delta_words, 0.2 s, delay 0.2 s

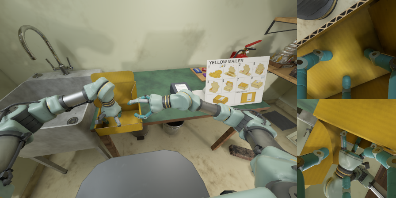R -69 396 364, -93 33 15, -17 -5 -98, 75, tips 0 -45 146, 39 23 147, -39 23 147. L -190 505 348, -1 100 1, -99 -1 -15, 66, tips 0 46 146, 33 -19 144, -34 -20 145. Base. Head -9 43. Camera 521, 0 69 72, 100 0 0

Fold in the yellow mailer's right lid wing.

R left 51 down 5 away 36 tipaway 12 cw 8 tipright 2 close 1t500502500i501500500m500500500 L left 1 down 13 near 1 tipaway 0 open 10t500501501i507496502m494496502 B500500500
